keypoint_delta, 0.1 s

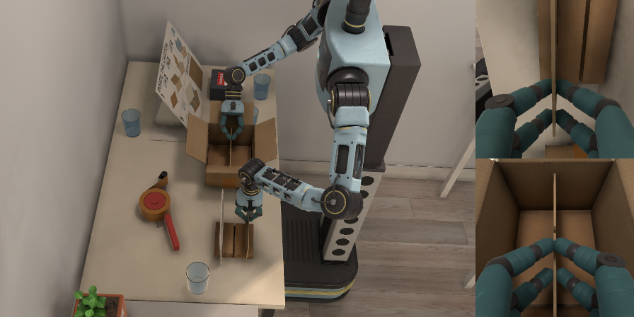R 61 1489 1354, -1 72 -69, -100 0 1, 0, tips 19 -7 130, 19 7 130, -19 8 130, -19 -8 130. L 120 1508 1027, 1 100 0, -100 1 2, 0, tips 19 6 131, 19 -7 131, -19 -7 131, -19 7 131. Base. Camera 1609, 4 77 64, 100 -6 0

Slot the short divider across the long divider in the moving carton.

R500500500500500500500500500t500501499i500497499m500496498r500504498 L497466497499500510508499512t500484492i500525486m500524486r500479487 B500500500
